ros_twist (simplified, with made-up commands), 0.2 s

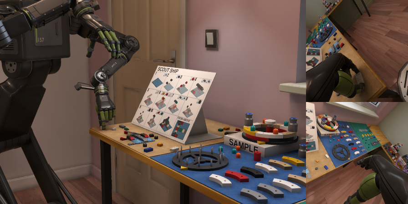R 492 -165 347, 0 0 -100, 100 0 0, 96, tips 15 -12 123, 21 106 124, 4 106 125, -13 107 122, -28 104 102. L 271 126 15, 1 0 -100, -75 66 -1, 15, tips 15 -25 124, 16 -67 125, 6 -43 69, -10 -40 61, -21 -39 55. Base. Camera 1265 -1253 416, -47 87 -17, 88 47 -1

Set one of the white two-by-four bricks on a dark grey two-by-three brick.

right_twist: {linear: {x: 0.000, y: 0.000, z: 0.000}, angular: {x: 0.00, y: 0.00, z: 0.00}}
right_gripper: {position: 0.096}
right_thumb: {thumb_x: 0.000, thumb_y: 0.000, thumb_z: 0.000}
right_index: {index_x: 0.000, index_y: 0.000, index_z: 0.000}
right_middle: {middle_x: 0.000, middle_y: 0.000, middle_z: 0.000}
right_ring: {ring_x: 0.000, ring_y: 0.000, ring_z: 0.000}
right_little: {little_x: 0.000, little_y: 0.000, little_z: 0.000}
left_twist: {linear: {x: 0.000, y: 0.000, z: 0.000}, angular: {x: 0.00, y: 0.00, z: 0.00}}
left_gripper: {position: 0.001}
left_thumb: {thumb_x: 0.000, thumb_y: 0.000, thumb_z: 0.000}
left_index: {index_x: 0.000, index_y: 0.000, index_z: 0.000}
left_middle: {middle_x: 0.000, middle_y: 0.000, middle_z: -0.009}
left_ring: {ring_x: 0.000, ring_y: 0.000, ring_z: -0.008}
left_little: {little_x: -0.003, little_y: 0.000, little_z: -0.006}
cmd_vel: {linear: {x: 0.000, y: 0.000}, angular: {z: 0.00}}
